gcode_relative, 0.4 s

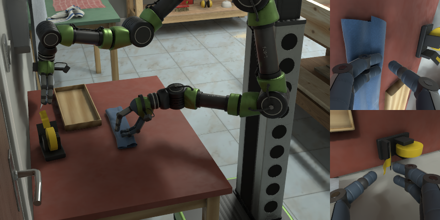R 747 -13 908, 13 49 -86, -13 87 47, 26, tips 0 -22 145, 12 21 146, -12 21 147. L 496 87 800, 71 0 -71, 71 0 71, 10, tips 0 14 146, 12 -13 146, -12 -13 146. Base. Camera 704 1566 1650, -22 -86 -46, -97 25 -1

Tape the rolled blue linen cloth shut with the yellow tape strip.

T1 G91 G1 X1.2 Y-0.5 Z0.1 A0.0 B0.2 C0.0 S25.9
T2 G91 G1 X0.0 Y0.0 Z0.0 A0.0 B0.0 C0.0 S19.0
